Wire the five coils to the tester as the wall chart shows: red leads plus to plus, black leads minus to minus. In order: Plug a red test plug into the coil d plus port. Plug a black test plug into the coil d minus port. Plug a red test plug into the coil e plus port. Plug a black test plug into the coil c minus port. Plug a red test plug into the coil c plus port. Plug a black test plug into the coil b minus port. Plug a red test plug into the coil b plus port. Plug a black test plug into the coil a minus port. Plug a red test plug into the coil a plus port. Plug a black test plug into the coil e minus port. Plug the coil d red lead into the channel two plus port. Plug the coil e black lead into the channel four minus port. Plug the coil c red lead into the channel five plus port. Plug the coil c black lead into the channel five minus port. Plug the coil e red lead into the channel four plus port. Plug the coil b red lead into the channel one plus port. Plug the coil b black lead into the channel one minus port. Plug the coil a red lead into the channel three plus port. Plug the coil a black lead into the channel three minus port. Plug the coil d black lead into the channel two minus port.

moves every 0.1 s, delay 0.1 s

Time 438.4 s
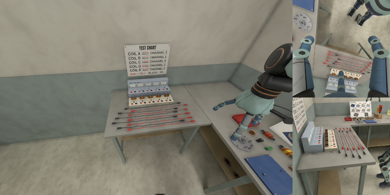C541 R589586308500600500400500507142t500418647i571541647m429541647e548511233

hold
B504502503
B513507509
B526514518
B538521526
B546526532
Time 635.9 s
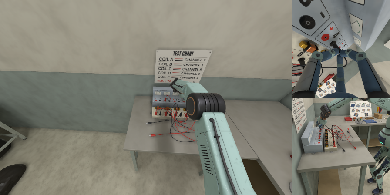C541 R594641409566571525566430528003t500484647i506501642m493500642e551567312

R500504500
R500506500
R501507500
R501506500
hold
hold
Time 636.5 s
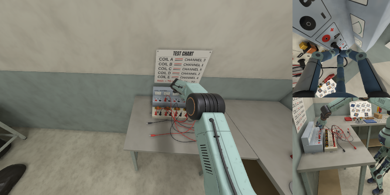C541 R594643409566571525566430528003t500485647i506501643m493501643e551568313

hold
R499508500
R498513499
R498515499
R499515499i487493491m514493491
R500512500
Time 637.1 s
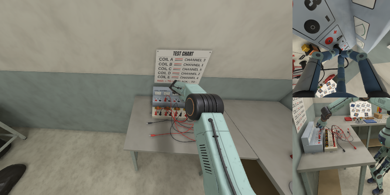C541 R593645409566571525565429527005t500485647i506504643m493504643e551569313

R500512500i487491491m514492490
Ri486492491m514492491
R501511500
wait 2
R502507500i509502504m493503504
R503503501i510503504m492503504
R505500501i511503505m491504505
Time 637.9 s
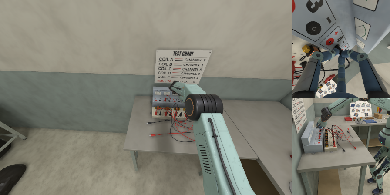C541 R593645409566571525565429527006t500485647i507506644m492505644e550569313

R504495502i508503503m493503503
R502495500i501500500m499501500
R501497500i497499499m502499499
hold
Rt500502499m502499499
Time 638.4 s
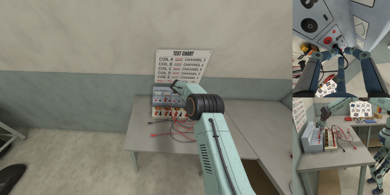C541 R594645409565571525566430528020t500483647i517509648m484509648e551569313

hold
Rt500503498
hold
hold
R497492498t500503499
R492483497
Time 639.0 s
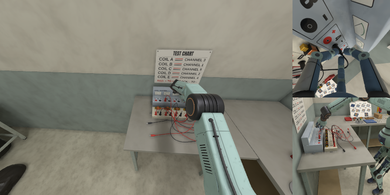C541 R594644409565571525566430528016t500484646i514508647m486508647e551569313

R488476496t500501500
R487473495t500499501
R488465495499499500500t500498501
R490461493498498501500
R497467484493489503500
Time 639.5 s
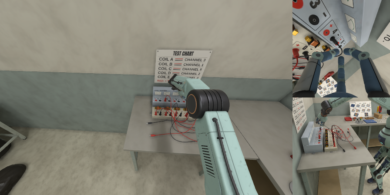C541 R588631407565571525566430529015t500485646i514508647m486508647e548560309

R505478476487480505500
R511489471484475507500
R513497470483474507500
R513500470482473507500
R513501471482473508500
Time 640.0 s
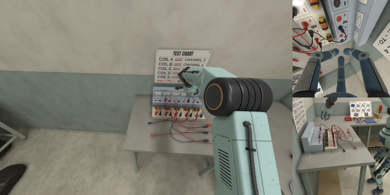C541 R589621396551581528557444560015t500485647i514508647m486508647e554541296

R513501471482473508500
R513501471482473507500
R513501472482473507500
R513502472482473508500
R513502471481472508500
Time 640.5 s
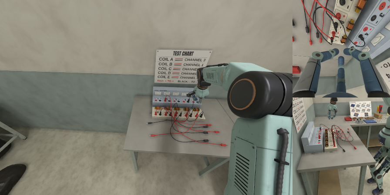C541 R595622380527595519522475594015t500485647i514508647m486508647e562535288

R513502471482472506500
R512505471482473504500
R512509469482472502500
R513514467482471497500
R513518466484471493500
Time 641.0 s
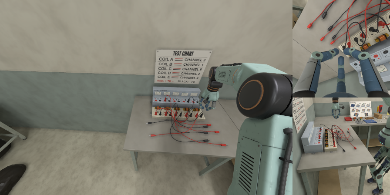C541 R602624361511599493467510594015t500485647i514508647m486508647e567536288

R511521464486472490500
R511524464488472487500
R511526464489472485500
R511527464489471485500
R511526464489472485500
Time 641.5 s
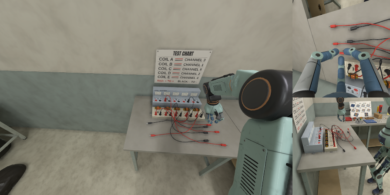C541 R609636342537591481431541560015t500485647i514508647m486508647e564532284

R511527464489473485500
R512530466490474487500
R512532471492478489500
R512533481495486493500
R511532491498494497500
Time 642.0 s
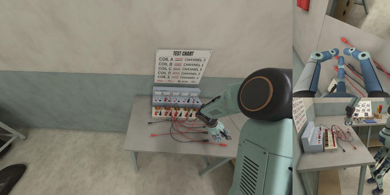C541 R616649325563577488425564517015t500485647i514508647m486508647e562532284

R509526497
R507519499
R504510500
hold
hold
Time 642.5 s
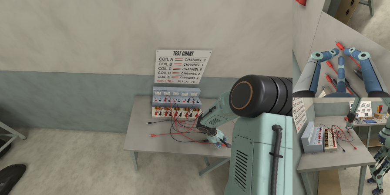C541 R621663322568573492427568508015t500485647i514508647m486508647e566539291

hold
hold
R503505499
R507510498500499500500
R509512498
R508510499
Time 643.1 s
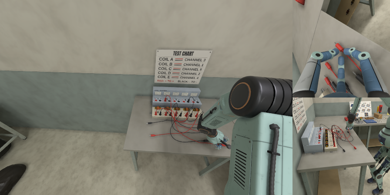C541 R623665321568573492427568508015t500485647i514508647m486508647e567540292

R507508500
R506507499
R504504500
Ri500501500
hold
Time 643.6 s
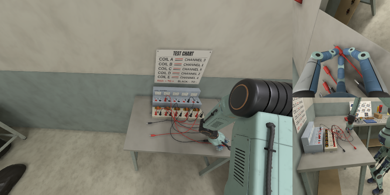C541 R626669321568573493427568508013t500485647i513506646m487506646e570543294

Rm499502501
Ri491496498m509496498
Ri484492490m516492490
Ri485492490
Ri488495492m512495492
Ri488499494m512498494
Rt500502499
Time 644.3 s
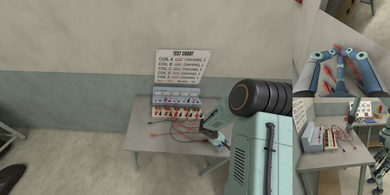C541 R626669321568573493427568508007t500483647i509501644m491502643e570543294

Ri489499494m511499494
hold
Ri489499494
hold
hold
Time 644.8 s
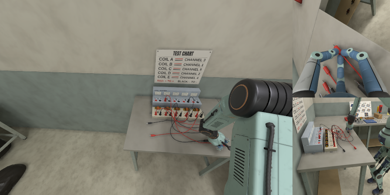C541 R626669321568573493427568508007t500484647i509502644m491502644e570543294

Ri484494489m516493489
Ri484493489
hold
Ri484495490m516495490
Rt500503499
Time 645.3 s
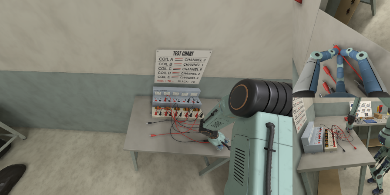C541 R626669321568573493427568508007t500483647i509501643m491501643e570543294

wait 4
R500491500
R500479500
R500466501
R499458503500501501500
R498454513502503506500
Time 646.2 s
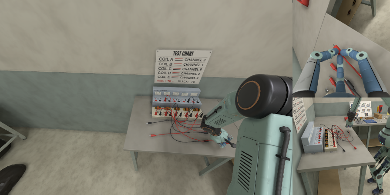C541 R626658321568573493427568508007t500483647i509501643m491501643e568538289

R496456526504505511500
R494463539505508517500
R493472549506510521500
R492476555508510524500
R491477556508510525500
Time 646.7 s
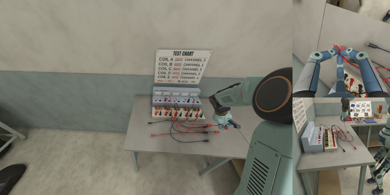C541 R622639340543590493413544524007t500483647i509501643m491501643e567530280

R491478554508510525500
R491479555509510525500
R491480555509511526500
R491483554510511526500
R492488553512511526500
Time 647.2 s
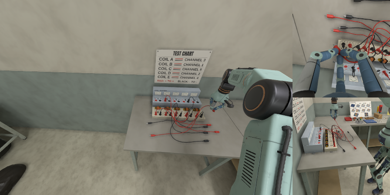C541 R616627369498600504411497545007t500483647i509501643m491501643e577542290

R492493552515512526500
R492499550517513526500
R492504549518514526500
R492509546518514525500
R493515540516512522500
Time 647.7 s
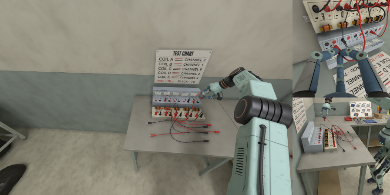C541 R609624398459584536435445553007t500483647i509500643m491501643e590564300

R496525527511509515500
R499532512506505507500
R500531503
R500525500
R500514500
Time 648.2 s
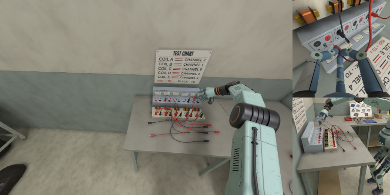C541 R608636408450569552452428549007t500483647i509500643m491501643e594575303

R500505500
hold
hold
hold
R499504500497500498500
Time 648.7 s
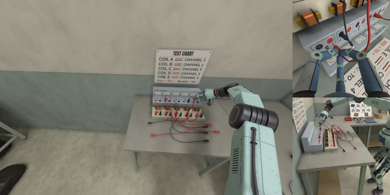C541 R608638408450569552452428550007t500483647i509500643m491501643e594576304

R498507499494500496500
R498509499495500496500
R499509499497500497500
R500508500
R500507500499500500500
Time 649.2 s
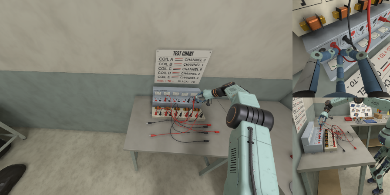C541 R607642408454575547448434554007t500483647i509500643m491501643e593578305

hold
R500504500
hold
hold
hold
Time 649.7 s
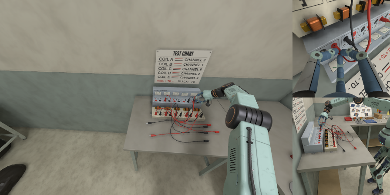C541 R607643408454575547449434555007t500483647i509500643m491501643e593579305

R500504499
R501507499
R501510498
R501512498
R501513499
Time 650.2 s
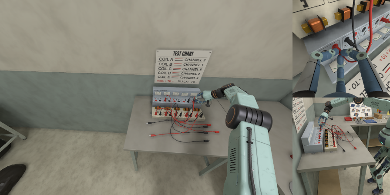C541 R607644408454575547449434554006t500484647i509502643m491502643e593579305

R501514499
R501513499
R501512499
hold
R500512500
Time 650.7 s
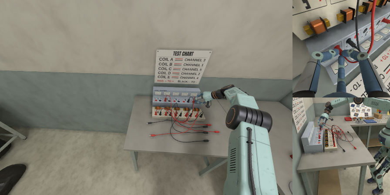C541 R608646407453574548449433554007t500486646i508505644m491506644e594580306

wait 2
R499507501t500499501i506503503m495502503
R498504502i507503504m494502504
R497500503i508503504m493502503
R497496502i506502503m495501502
R499495501i501501500m499500500
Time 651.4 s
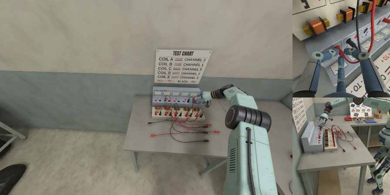C541 R607646407453575547449434555017t500484647i515508647m485508647e593580305

Ri498500499m502500499
R500499500t500501499
Ri498499499
hold
hold
R503492497
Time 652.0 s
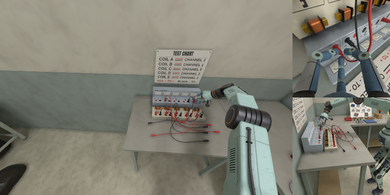C541 R607645408454575547449434555016t500484647i514508647m486508647e593580305

R506483494
R508475492
R509470490
R509462489499499499500
R506458487498498497500
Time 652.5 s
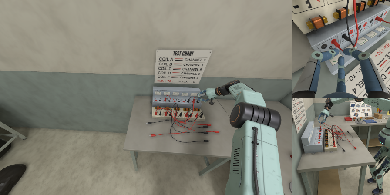C541 R610635404454575547449434555015t500485646i513508646m486508647e594573303

R498467475493493489500
R490481461488487480500
R484492454485484475500
R482499452484483473500
R482503452483483473500
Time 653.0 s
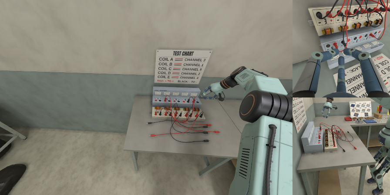C541 R608621388469591529426458553015t500485646i513508646m486508647e585553296

R482505452483483473500
R481511450485483472500
R480517447487483471500
R480524447489484471500
R480531448491484472500
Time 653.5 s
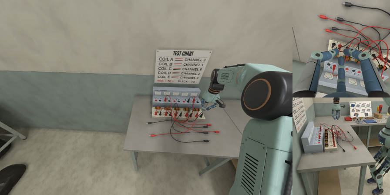C541 R600626360514599500406514531015t500485646i513508646m486508647e566532284

R480537448494484473500
R481540450496486475500
R484542453497487477500
R490543460497489480500
R498540475498493488500
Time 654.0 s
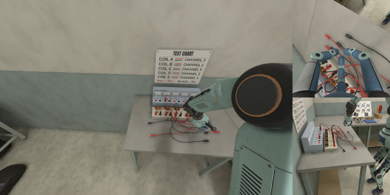C541 R593643336556583499417556506015t500485646i513508646m486508647e552527280

R506535490499497495500
R509528497
R508521499
R504511500500500500500
hold
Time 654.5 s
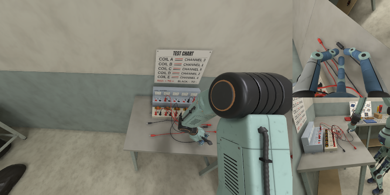C541 R594662327568573503427568497015t500485646i513508646m486508647e551537291

hold
hold
hold
R504505501
R508509501
R510511501
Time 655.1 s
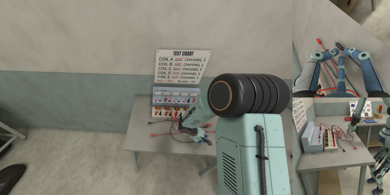C541 R595664327568573503427568497015t500485646i513508646m486508647e552538292

R510510501
R508509501
R506507501
R504504501
hold
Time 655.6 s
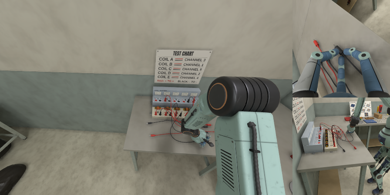C541 R600669328568573503427568497014t500485646i513507646m487508646e554542296

hold
Ri501501501m499501501
Ri491495498m509495498
Ri484491490m516491490
hold
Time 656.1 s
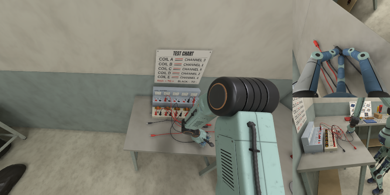C541 R600669328568573503427568497008t500485646i510505646m490505645e555542296

Ri488496492m511496492
Ri489499494m511499494
Ri489500494
hold
Rm511499494
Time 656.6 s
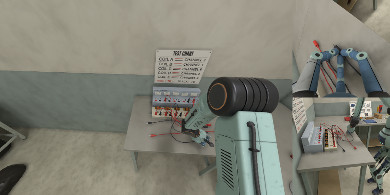C541 R600669328568573503427568497006t500484646i509502644m491502643e555542296

Ri489499495
hold
hold
Ri484494489m516493489
hold
hold
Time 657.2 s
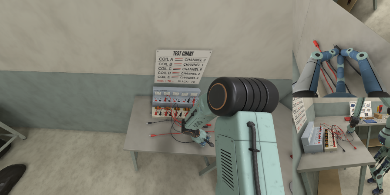C541 R600669328568573503427568497006t500484646i509502644m491502643e555542296

Rm516495490
Rt500502499
Ri484496490m516496490
hold
hold
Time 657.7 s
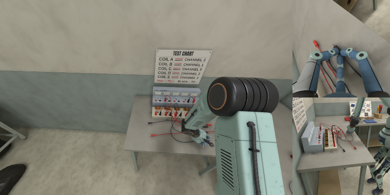C541 R600669328568573503427568497007t500483646i509501643m491501643e555542296

hold
Ri483495489m517495489
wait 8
R500491500
R500480500
R500468500
R501459503500500501500
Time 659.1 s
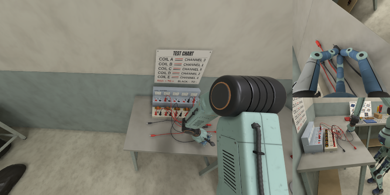C541 R600666328568573503427568497007t500483646i509501643m491501643e554539293

R503455511501503505500
R505456522502506511500
R509463535504510517500
R512470546505513522500
R513474552506514526500
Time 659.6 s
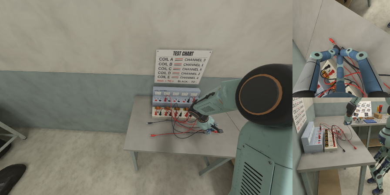C541 R602643337556583500417556506004t500484646i507499642m493500642e557527279

R514475554506515527500
R514477553506515527500
R514478553507515528500
R513481551508514527500
R513484551510515527500
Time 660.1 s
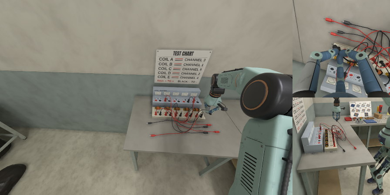C541 R608630364510599501407509535004t500484646i507499642m493500642e571538288

R513490549512515526500
R513496547514516526500
R512501544516516524500
R511505542518516523500
R510510540517516522500
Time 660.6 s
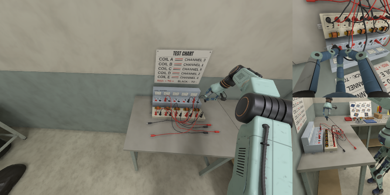C541 R613624391468591527427458554004t500484646i507499642m493500642e589562300

R508516535515514519500
R506526523510510513500
R503532510505505506500
R500530502
R499523500500501501500
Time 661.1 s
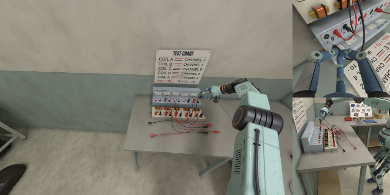C541 R617633407454571553453430553004t500484646i507499642m493500642e597578302

R500513500
hold
hold
hold
hold
R499503500502500502500
